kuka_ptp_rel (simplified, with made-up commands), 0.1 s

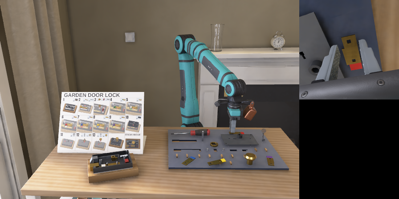R joints -26 -16 127 0 69 -61, 428 182 42, 0 0 -100, -100 4 0, 33. Camera 1789 -126 681, -94 -9 -33, -8 100 -3

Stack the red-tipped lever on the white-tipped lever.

PTP_REL {A1 0.09, A2 0.11, A3 0.27, A4 0.00, A5 -0.38, A6 -0.09}
